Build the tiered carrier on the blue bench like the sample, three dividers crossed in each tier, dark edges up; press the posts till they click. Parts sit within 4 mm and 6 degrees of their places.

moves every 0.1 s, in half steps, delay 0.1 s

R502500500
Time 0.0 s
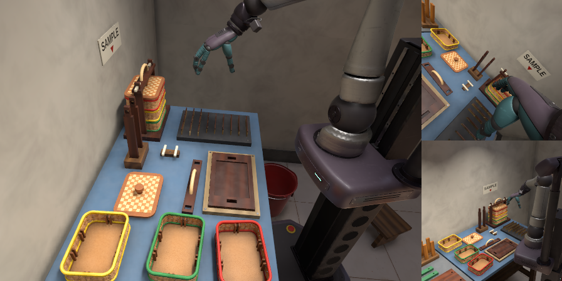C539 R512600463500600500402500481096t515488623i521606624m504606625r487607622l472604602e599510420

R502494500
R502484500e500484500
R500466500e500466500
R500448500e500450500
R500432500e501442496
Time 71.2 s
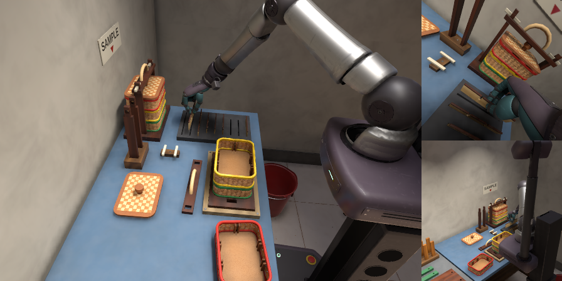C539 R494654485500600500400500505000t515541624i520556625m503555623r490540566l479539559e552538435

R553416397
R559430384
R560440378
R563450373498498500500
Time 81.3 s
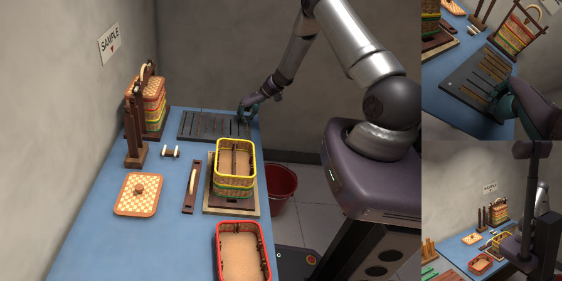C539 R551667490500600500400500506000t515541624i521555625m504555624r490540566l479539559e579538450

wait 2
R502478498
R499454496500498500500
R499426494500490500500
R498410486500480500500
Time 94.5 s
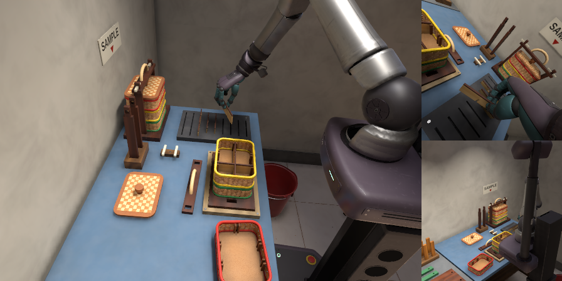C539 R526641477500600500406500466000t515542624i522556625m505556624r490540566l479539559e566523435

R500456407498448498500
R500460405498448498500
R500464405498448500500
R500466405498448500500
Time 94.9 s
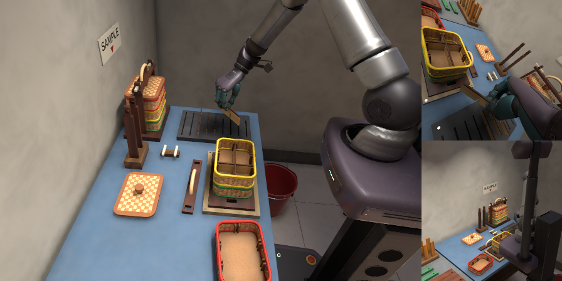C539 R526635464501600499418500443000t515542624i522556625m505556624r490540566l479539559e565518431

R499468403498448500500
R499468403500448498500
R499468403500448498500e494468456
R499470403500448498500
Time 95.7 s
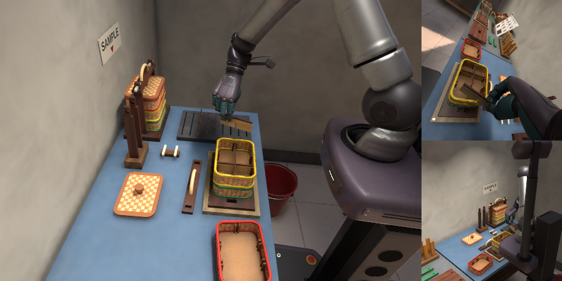C539 R525626432502600499464500407000t515542624i522556625m505556624r490540566l479539559e562506415

R499502403500448500500
R500524419500452500500
R500542441500460500500e469520497
R502548465500472498500
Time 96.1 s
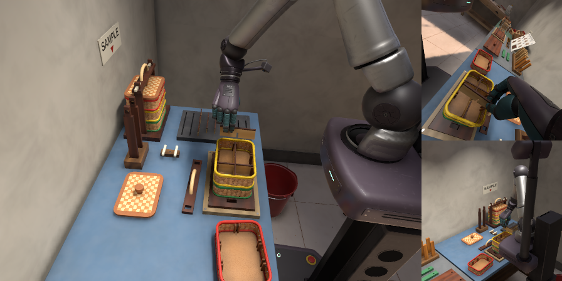C539 R525627420503600500487500401000t515542624i522556625m505556624r490540566l479539559e559505410

R503542483
R501528494
hold
hold
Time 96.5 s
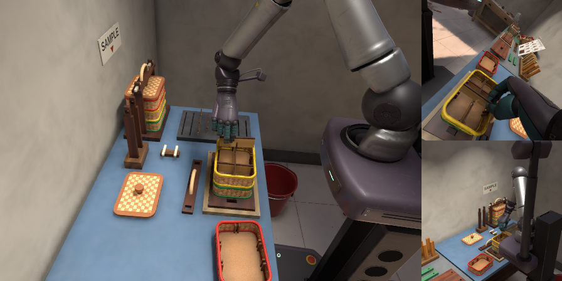C539 R525634417504600500496500400000t515542624i522556625m505556624r490540566l479539559e555509411

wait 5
R502500502
hold
hold
hold
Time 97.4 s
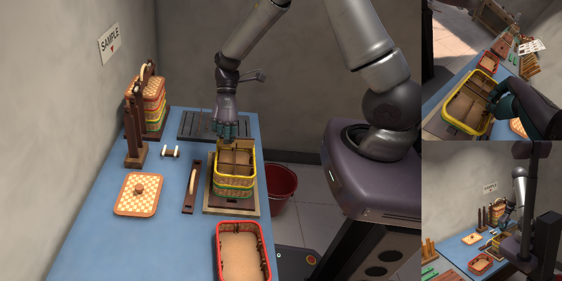C539 R525634417504600500496500400000t515542624i522556625m505556624r490540566l479539559e555509412

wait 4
R504504497497502507500
R506508499494504513500
R506512499
R504516499
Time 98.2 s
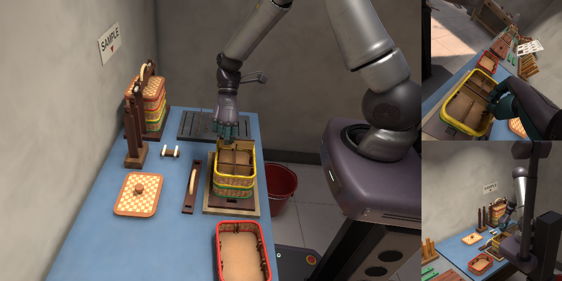C539 R525635417499600498495498400000t515542624i522556625m505556624r490540566l479539559e556510414

R502528500
R502540498
R502552500
R502558500
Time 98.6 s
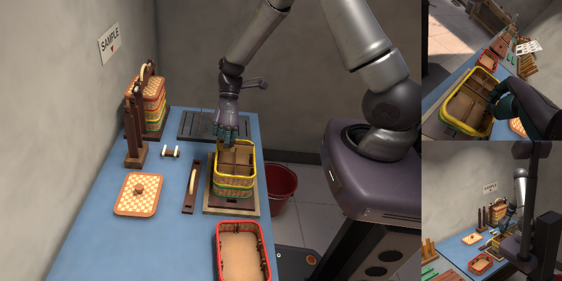C539 R525640417498600497495497400000t515542624i522556625m505556624r490540566l479539559e555512415

R502552500e484538527
R502542500
R504526497
hold
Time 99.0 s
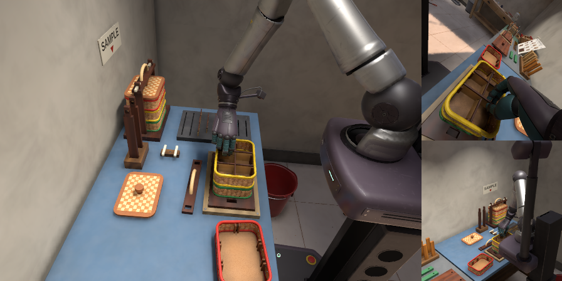C539 R525648417498600497495497400000t515542624i522556625m505556624r490540566l479539559e552518419

hold
hold
R502500500t499502499i499497499m500497499
Rt500501500i500499500m500499500
Rt500499500i500501500m500501500
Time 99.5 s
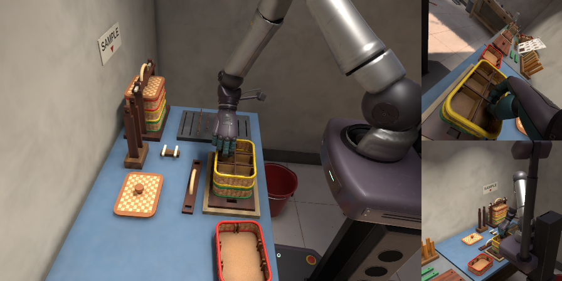C539 R525649417498600498495497400001t515540624i521556625m505556624r490540566l479539559e551519420

Rt500498500i500503500m500504500
Rt500497500i500504500m500504500
hold
Rt500496500i501500500m500500501
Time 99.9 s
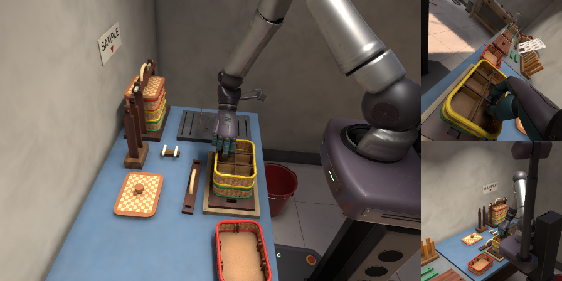C539 R525649417498600498495497400006t515538624i521559625m506559624r490540566l479539559e551519420

Rt500496500i502500500
Rm501500500
hold
hold
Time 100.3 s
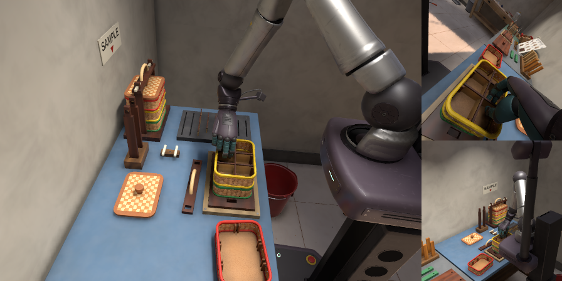C539 R525649417498600498495497400011t515534624i523560625m506560625r490540566l479539559e551519420

hold
R502474500t500496500i500504500m500504500
R502448498
R500428486500512500500
R499424468500524500500
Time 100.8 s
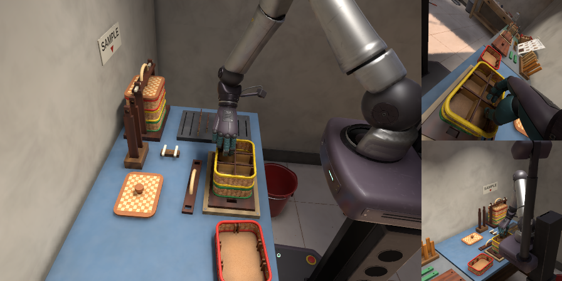C539 R525643416498600498494498400019t515530624i523564625m506564625r490540566l479539559e554514417

R496436440502536500500
R494454416502544500500
R493476398504548499500e531450456
R492492392504550499500
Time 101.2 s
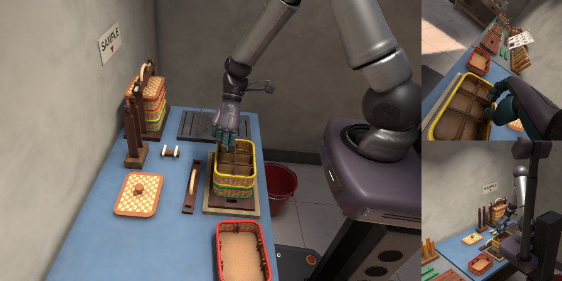C539 R524635408498600499476498403019t515530624i523564625m506564625r490540566l479539559e558507411

R494502394502550498500
R494508395502548498500
R495510399502546498500
R496512403502544498500
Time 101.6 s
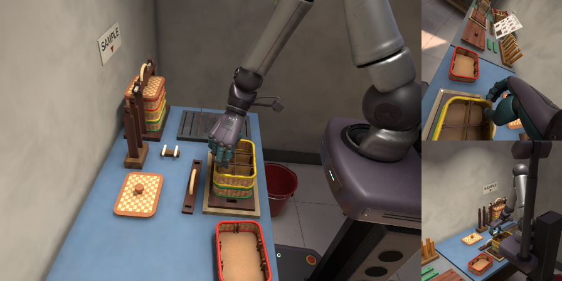C539 R522636391499600501451500413019t515530624i523564625m506564625r490540566l479539559e561502406

R497512409502544498500
R497512411502542498500
R498512415502540498500
R498512419502536498500
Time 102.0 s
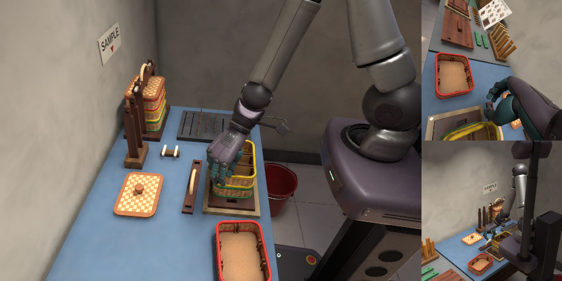C539 R520638376500600502432502427019t515530624i523564625m506564625r490540566l479539559e561501405

R499512423502536498500
R498512427502536498500
R496510432502534498500
R495510434502534498500
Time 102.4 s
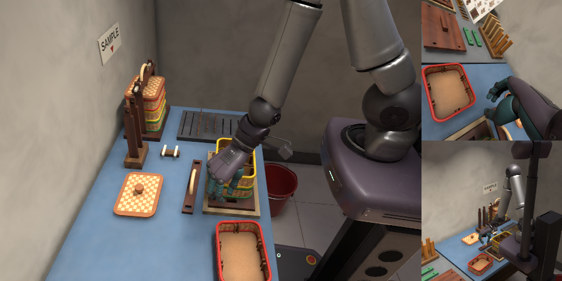C539 R520640362503600502418504443019t515530624i523564625m506564625r490540566l479539559e553501391

R495512436502534500500
R495516436502532500500
R495520436502532500500
R495522438502532498500
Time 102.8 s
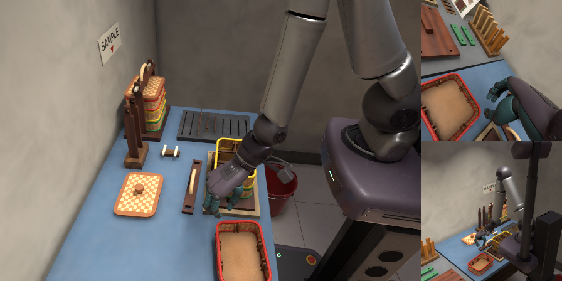C539 R519642353504600502410505456019t515530624i523564625m506564625r490540566l479539559e549502378

R496528440500532498500
R496534444500534498500
R498548452500534498500
R497558462502534500500
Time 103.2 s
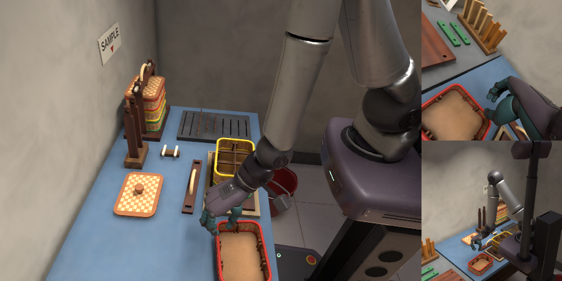C539 R518648342506600501403506475019t515530624i523564625m506564625r490540566l479539559e544507358

R500556476502524500500
R502546489
R502528498500506500500
R502514502
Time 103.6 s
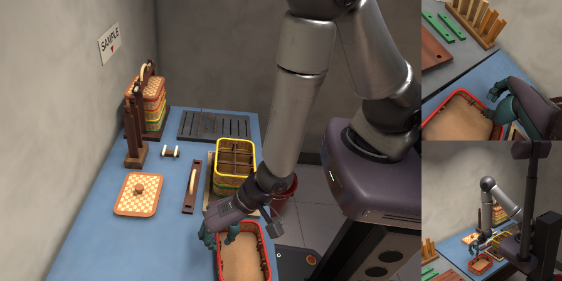C539 R517655339507600502401507485019t515530624i523564625m506564625r490540566l479539559e540513350

hold
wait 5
R501498504
hold
hold
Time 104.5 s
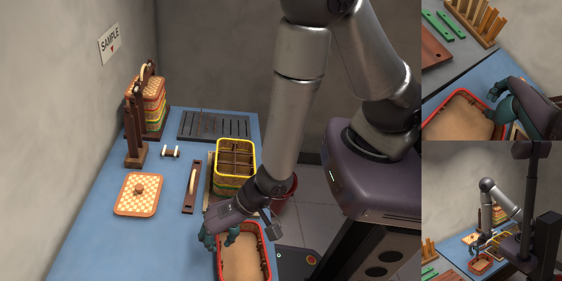C539 R517656339507600501401507486019t515530624i523564625m506564625r490540566l479539559e539515350

hold
hold
R502514502
R502528502498500500500
R502540502
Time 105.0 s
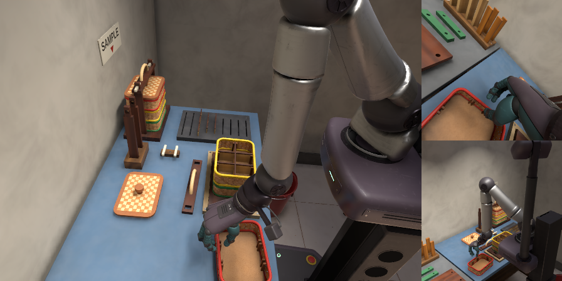C539 R517657340507600501401507486019t515530624i523564625m506564625r490540566l479539559e538516350

R502542502
R502538502
R502530502
R502520502
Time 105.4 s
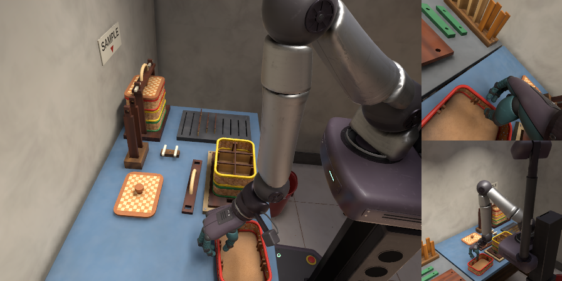C539 R517664340507600501401507486019t515530624i523564625m506564625r490540566l479539559e532524349

hold
hold
hold
hold
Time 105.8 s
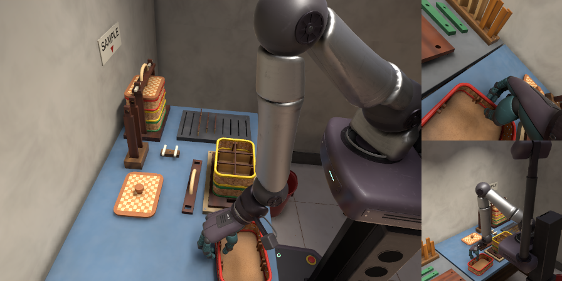C539 R517666340507600501401507486019t515530624i523564625m506564625r490540566l479539559e531525349

Rt501508500i498495500m498494501
Rt502514498i498491498m498490496
Rt502515497i498490497m498490495
Rt501510498i499490497m500490495
Rt501513496i499491496m500491495
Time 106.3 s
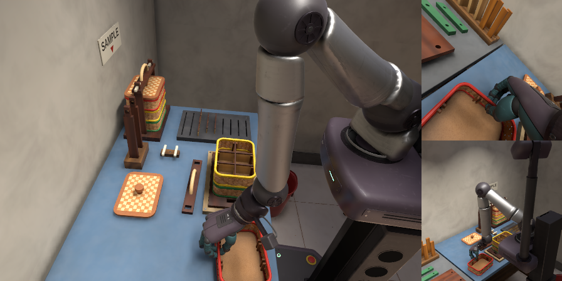C539 R517666340507600501401507486000t516540623i521556623m504555622r490540566l479539559e531525349

Rt502517495i499490496m501491495
Rt502520492i499490495m501490494
Rt502520492i500490495
hold
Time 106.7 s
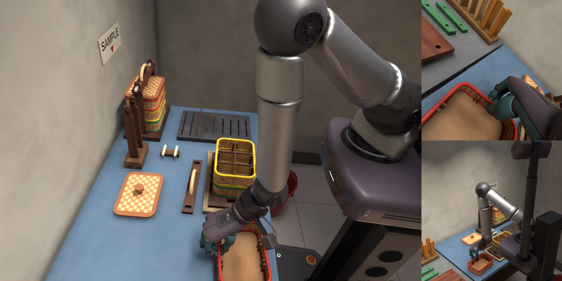C539 R517666340507600500401507486000t517541624i521554623m505553621r490540566l479539559e531525349

hold
R502474502
R502446502
R501410506
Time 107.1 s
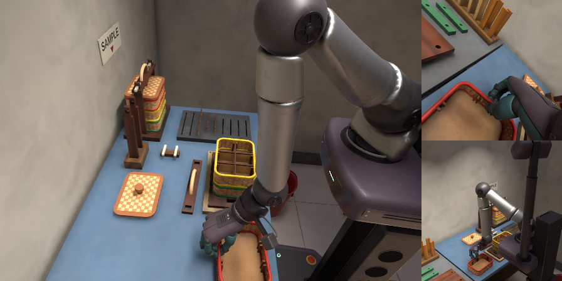C539 R517664339507600500401507486000t518541624i522554623m506552621r490540566l479539559e533522349

R502386512500502498500
R501372530
R501370551497504496500
R501380575
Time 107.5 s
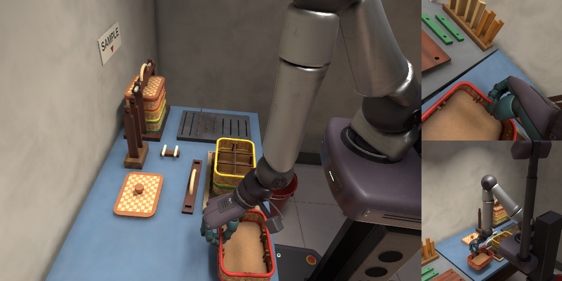C539 R517650341507600500401507486000t518541624i522554623m506552621r490540566l479539559e544509353

R500392593497504496500
R499408612497504496500
R499424622
R501442622500504498500
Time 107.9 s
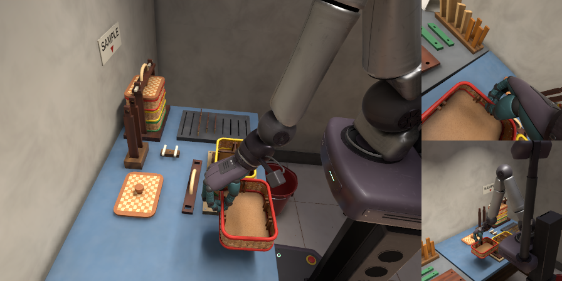C539 R517632353508600499401508488000t518541624i522554623m506552621r490540566l479539559e561494368

R501456613500504498500
R500466606500504498500
R497472602500504498500
R498476604498504498500
